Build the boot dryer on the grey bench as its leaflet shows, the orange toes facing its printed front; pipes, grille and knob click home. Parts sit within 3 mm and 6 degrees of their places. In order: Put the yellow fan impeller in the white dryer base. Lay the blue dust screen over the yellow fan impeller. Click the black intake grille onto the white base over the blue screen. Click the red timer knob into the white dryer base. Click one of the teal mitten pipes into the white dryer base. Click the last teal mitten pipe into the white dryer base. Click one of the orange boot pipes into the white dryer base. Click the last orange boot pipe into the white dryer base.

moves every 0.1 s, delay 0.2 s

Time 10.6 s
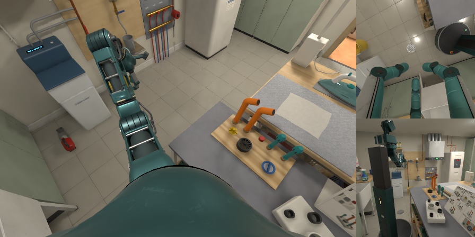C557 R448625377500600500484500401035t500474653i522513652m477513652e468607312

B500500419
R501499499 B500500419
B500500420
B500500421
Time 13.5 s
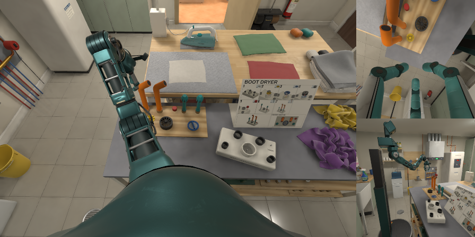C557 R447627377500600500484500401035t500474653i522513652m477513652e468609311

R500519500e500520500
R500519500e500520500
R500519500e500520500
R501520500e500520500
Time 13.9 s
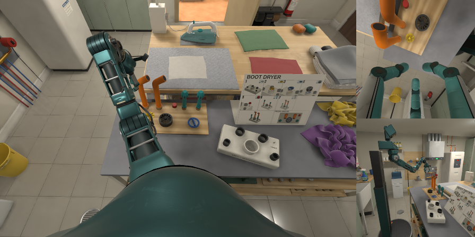C557 R447627377500600500484500401035t500474653i522513652m477513652e468609311

R501520500e500520500
R500520500e500520500
R500520500e500520500
R500519500e500520500
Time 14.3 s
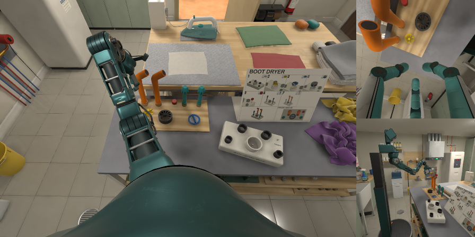C557 R447627377500600500484500401035t500474653i522513652m477513652e468609311

R500519500e500520500
R500517500e499519501
R500511499e499515502
R500505500
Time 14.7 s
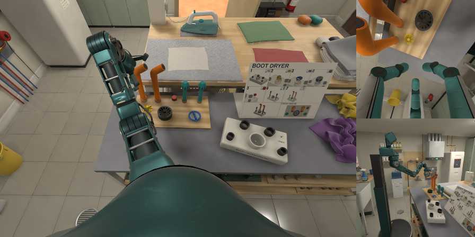C557 R447627377500600500484500401035t500474653i522513652m477513652e468609312

hold
R500500500
hold
hold
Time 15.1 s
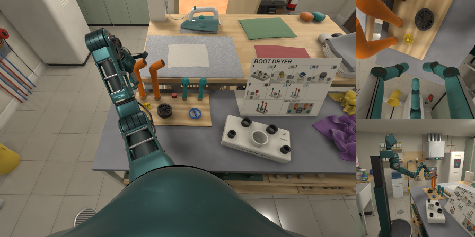C557 R447625377500600500484500401035t500474653i522513652m477513652e467607312

R502511500500501500500
R505523499500502500500
R508535499500502500500
R510542501500502500500
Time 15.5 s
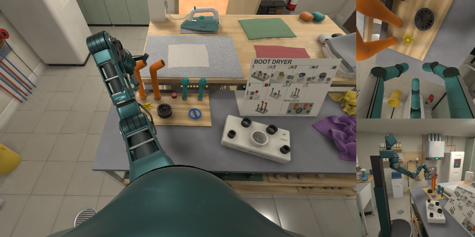C557 R448630377500600500483500402035t500474653i522513652m477513652e469610310

R511545502501502500500
R512545504502502500500
R511546503504501500500
R510543505506500500500
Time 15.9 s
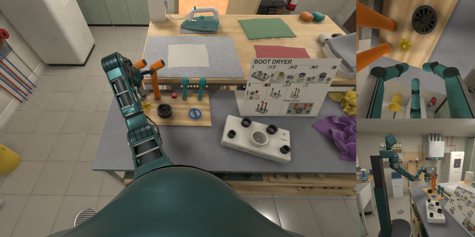C557 R453649377500600501480501402035t500474653i522513652m477513652e473619305

R508529518502498500500
R505514530498496500500
R502509528497497500500
R501511517497498501500
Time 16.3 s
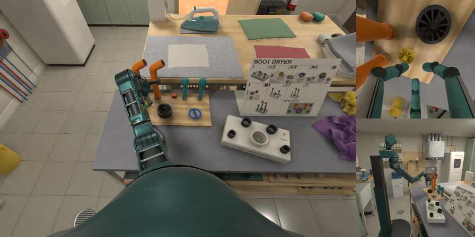C557 R456662385500600503482503402035t500474653i522513652m477513652e476619306

R500507508
hold
R500499499500500500500
hold
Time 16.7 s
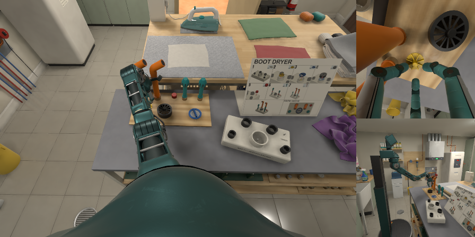C557 R456665389499600500484500401035t500474653i522513652m477513652e476615310

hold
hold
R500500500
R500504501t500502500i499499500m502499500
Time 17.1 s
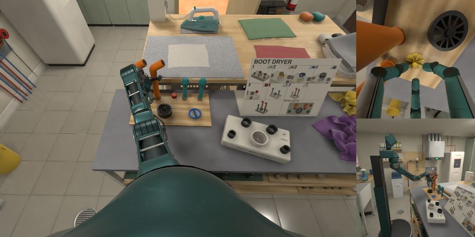C557 R456665389500600500484500401035t500474653i522513652m477513652e476614310

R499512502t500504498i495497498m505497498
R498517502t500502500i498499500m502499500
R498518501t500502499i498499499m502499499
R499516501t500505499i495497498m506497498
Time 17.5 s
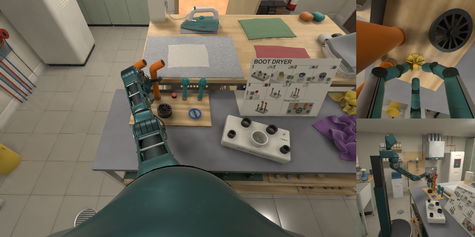C557 R456670390500600500484499401029t500477652i519511652m481511652e476614311

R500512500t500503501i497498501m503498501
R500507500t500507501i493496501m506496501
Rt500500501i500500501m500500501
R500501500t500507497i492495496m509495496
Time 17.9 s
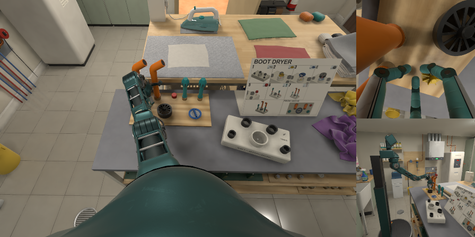C557 R456675390500600500484500401020t500481652i516509652m484509652e476614311

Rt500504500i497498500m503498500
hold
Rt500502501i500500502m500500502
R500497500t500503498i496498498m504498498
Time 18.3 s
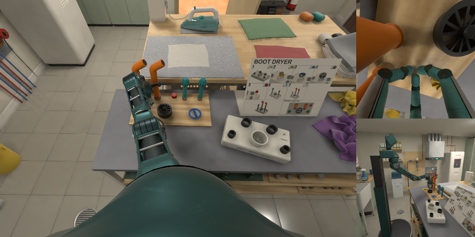C557 R456675390500600500484500401010t500487652i511507652m489507652e476614311

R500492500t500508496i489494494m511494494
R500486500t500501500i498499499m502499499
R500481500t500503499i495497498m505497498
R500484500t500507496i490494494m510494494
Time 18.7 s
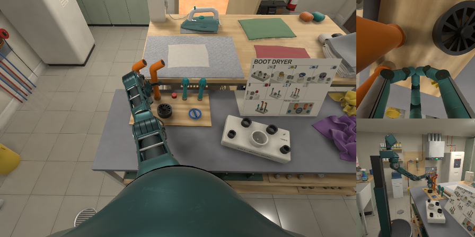C557 R456672390500600500484500401000t500491650i507504650m493504650e476614311

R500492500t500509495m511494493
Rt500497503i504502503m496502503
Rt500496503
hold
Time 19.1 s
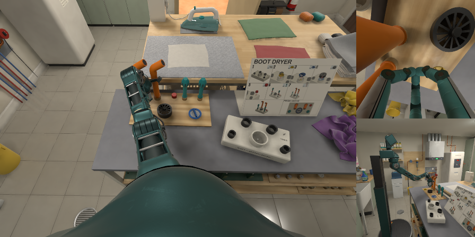C557 R456668390500600500484500401000t500491650i507504650m493504650e476614311

R499497495t500493501i507504501m493504501
R498492487t500488500i511506500m489506500
R496487478t500487500i512507500m488507500
R494483470i508505500
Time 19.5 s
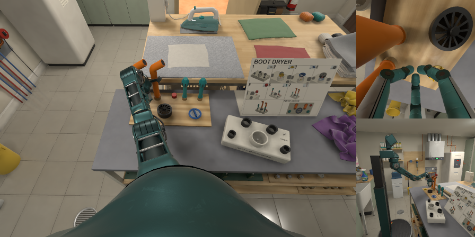C557 R455666388499600500484500401016t500483653i514508653m486508653e476616309

R494485465
R494494464
R496505473
R498514486
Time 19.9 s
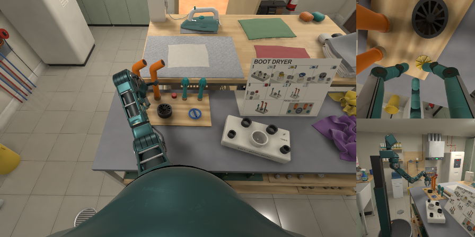C557 R453661374499600501484501401035t500474653i522513653m478513653e476626299

R500514496
R500508500
hold
hold
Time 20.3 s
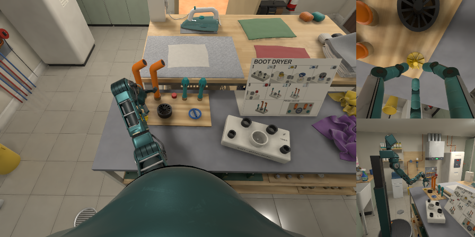C557 R452665370500600500484500401035t500474653i522513653m477513653e476629296

hold
R500508500t500501499i499499499m501499499
R500516501t500505498i494497498m506496498
R500518500t500503500i498499500m502499500
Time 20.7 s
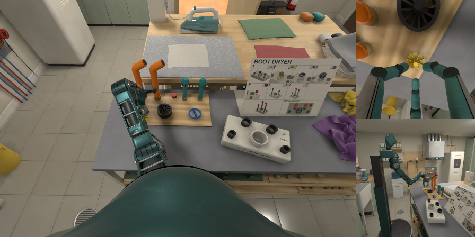C557 R452666370500600500484500401035t500474653i522513652m478513653e476629296

R500516500t500501500i499499500m502499500
R500514500t500505499i494497498m506496498
R500510500t500503500i497498500m503498500
R500505500t500508501i493496501m507496501
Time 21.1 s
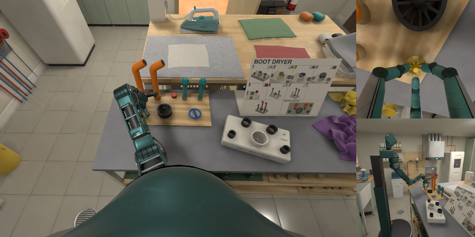C557 R452674370500600500484500401026t500478652i518511651m482511652e477630294

Rt500501500i499500500m501500500
Rt500507497i492495496m509495496
Rt500503500i498499500m503498500
Rm501499502
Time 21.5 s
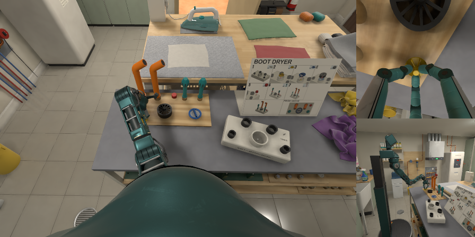C557 R452675370500600500484500401014t500484651i513507651m487507651e477630294

R500499500t500499500i499500500m501499500
R500495500t500505496i492495494m508495494
R500490500t500509494i486492491m514492490
R500484500i488493493m512493492
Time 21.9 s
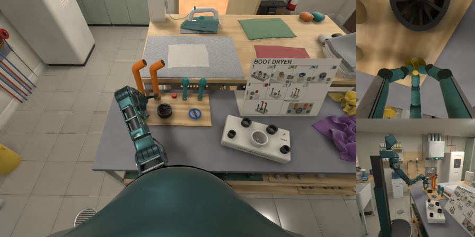C557 R452674370500600500484500401011t500485651i511507651m489506651e477630294

R500481500i489494494
R500487500
hold
hold
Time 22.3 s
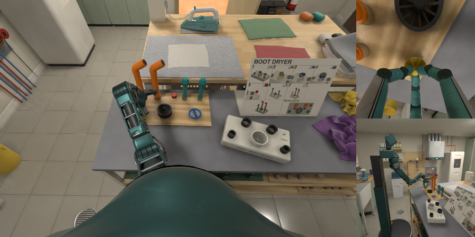C557 R452668370499600500484500401009t500486650i511506650m490506650e476629295

R509491499499502499500
R520482498499505499500
R533480496499509499500
R544483493498512499500
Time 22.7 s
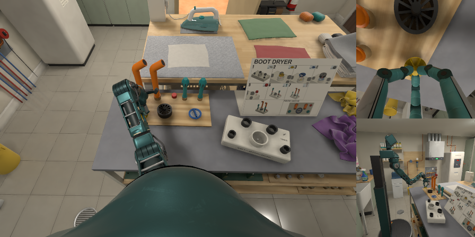C557 R456664370500600499481499402009t500486650i511506650m490506650e478629296

R549485493498513499500
R550487492498514499500
R550490491498514499500
R551491491499513500500
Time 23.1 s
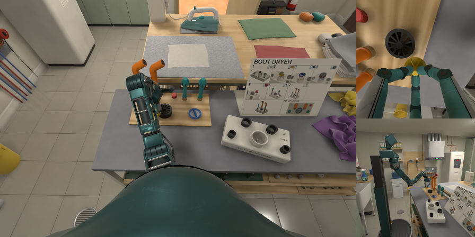C557 R476657366501600497462498408009t500486650i511506650m490506650e485631296

R551492490499513500500
R551493489500514500500
R551494489500514499500
R551495489500514499500
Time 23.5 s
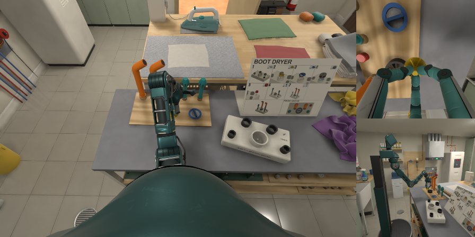C557 R499653362499600496444497417009t500486650i511506650m490506650e495633295

R550495488500513500500
R550496487500513500500
R550496487500513499500
R550496486499513499500
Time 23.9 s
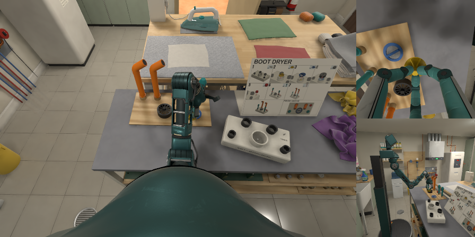C557 R518652357498600497430497429009t500486650i511506650m490506650e502633294

R550496485500512499500
R550497484500512499500
R549497484500512500500
R549497484500512500500
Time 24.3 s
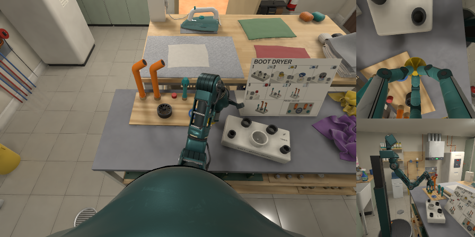C557 R543650350499600497416497445009t500486650i511506650m490506650e514633293

R549497483500511499500
R549497482500511499500
R548497481501510499500
R548498481501509498500
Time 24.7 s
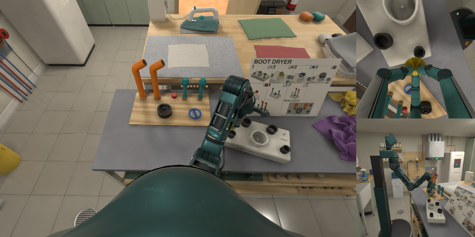C557 R565649342498600498408497461009t500486650i511506650m490506650e524631291

R548500480501509498500
R545503481501509499500
R533509486501506499500
R520513491501504499500
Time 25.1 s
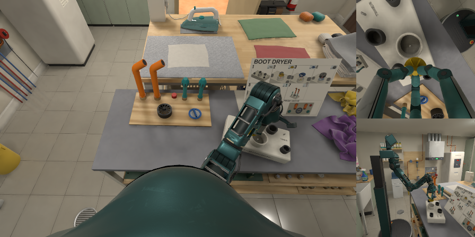C557 R585649334499600499403499474009t500486650i511506650m490506650e534629288

R509509496
R502503499
hold
hold
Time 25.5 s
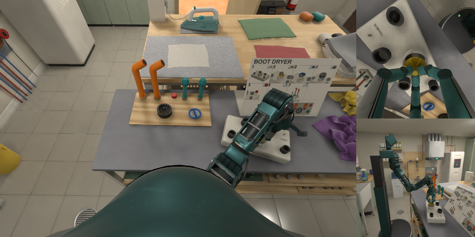C557 R591653331499600500403499478009t500486650i511506650m490506650e536629286

R501505500
R501510499
R501512499i490493494m511493493
R500511500i490493494m511492493
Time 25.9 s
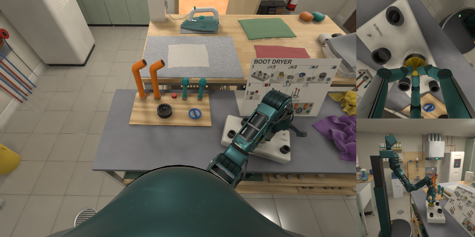C557 R591655331500600500403500478009t500486650i511506650m490506650e535630285

R500511500i490493494m511492493
R500511500i490493494m511492493
R500510500i490493494m511492493
R500510500i490493494m511492493
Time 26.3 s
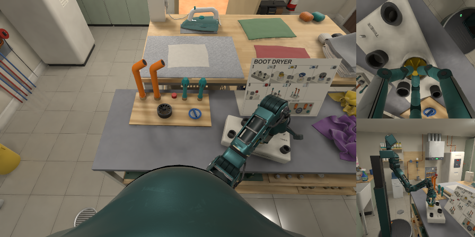C557 R591660331500600500403500478009t500486650i511506650m490506650e534631284

Ri490493494m511492493
R500502500i490493494m511492493
Ri490493494m511492493
Ri490493494m511492493
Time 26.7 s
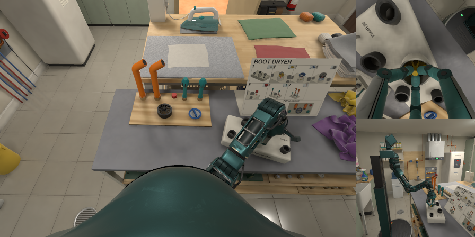C557 R591662331500600500403500478009t500486650i511506650m490506650e534632283

Rt500506497i493494495m508494494
R500498500t500502499i497498498m503498498
R500497500t500499500i501500500m499500500
R500497500t500499500i501501500
Rt500498500i501501500m499501500
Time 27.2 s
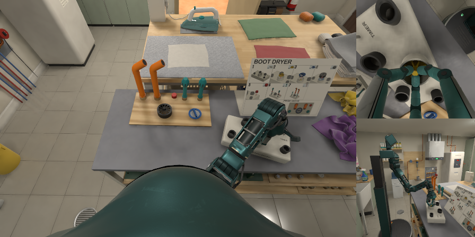C557 R591662331500600500403500478010t500485651i511506650m489506650e534632283

Rt500498500i502501500m498501500
Rt500497500i503502500m497502500
Rt500497500i503502500m496502500
Rt500497501i504502501m495503501
